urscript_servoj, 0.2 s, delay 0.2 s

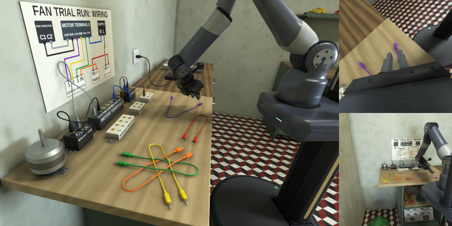R joints 9 59 85 -36 71 -30, 417 -182 64, -49 -49 -72, -70 71 -1, 19. Torso joints 542. Base. Camera 649 649 388, -12 -89 -44, -99 10 6
servoj([0.1543, 1.0245, 1.4768, -0.6367, 1.2359, -0.5231])
rq_move(211)
set_torso([0.542])
set_base([0.000, 0.000, 0.0000])

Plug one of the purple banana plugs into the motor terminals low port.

servoj([0.1544, 1.0417, 1.4661, -0.6403, 1.2422, -0.5357])
set_base([0.000, 0.000, -0.0002])
